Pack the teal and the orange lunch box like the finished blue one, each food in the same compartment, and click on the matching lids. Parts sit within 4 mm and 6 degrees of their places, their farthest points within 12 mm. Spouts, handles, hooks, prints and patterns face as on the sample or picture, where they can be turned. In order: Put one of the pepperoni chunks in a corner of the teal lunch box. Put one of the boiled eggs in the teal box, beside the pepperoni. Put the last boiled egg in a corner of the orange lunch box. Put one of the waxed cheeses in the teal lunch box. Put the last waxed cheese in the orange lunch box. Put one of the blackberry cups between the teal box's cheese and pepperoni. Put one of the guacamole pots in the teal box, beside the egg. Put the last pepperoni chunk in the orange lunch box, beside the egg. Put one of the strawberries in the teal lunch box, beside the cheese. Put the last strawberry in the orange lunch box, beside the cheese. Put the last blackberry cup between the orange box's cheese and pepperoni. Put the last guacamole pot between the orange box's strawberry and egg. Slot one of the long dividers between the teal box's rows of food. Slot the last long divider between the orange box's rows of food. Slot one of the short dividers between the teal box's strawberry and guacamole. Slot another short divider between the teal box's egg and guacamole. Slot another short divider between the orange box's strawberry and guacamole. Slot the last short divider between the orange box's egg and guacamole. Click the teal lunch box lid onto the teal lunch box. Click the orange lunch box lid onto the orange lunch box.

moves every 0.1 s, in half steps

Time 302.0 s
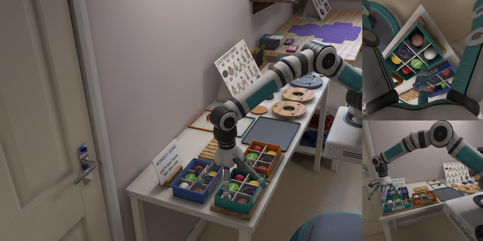C527 R537714542512599499417511555158t500381627i612464629m569595629r488522655l413472646e616620588

hold
hold
hold
R502500499499494503500
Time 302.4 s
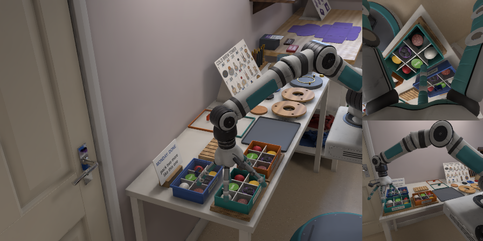C527 R537714542512599499417511555158t500381627i612464629m569595629r488522655l413472646e616620588

R500502496500486504500
R499504491500472507500
R499506487499460513500
R499506487500456514500
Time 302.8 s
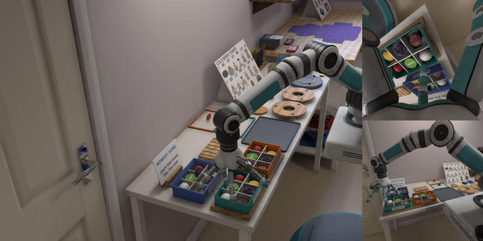C527 R536715540505600500406504533158t500381627i612464629m569595629r488522655l413472646e617619587

R498506485499460513500
R496506486500474507500
R497502488500488504500
R499498491
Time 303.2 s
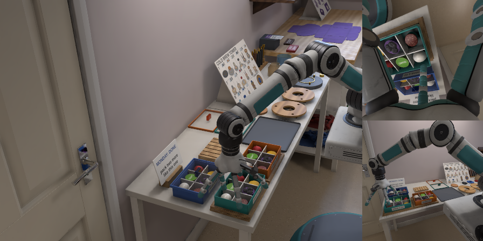C527 R535717537500600501401499517158t500381627i612464629m569595629r488522655l413472646e618619585

hold
R503496501
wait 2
R501512502499500498500
R499526503497498499500
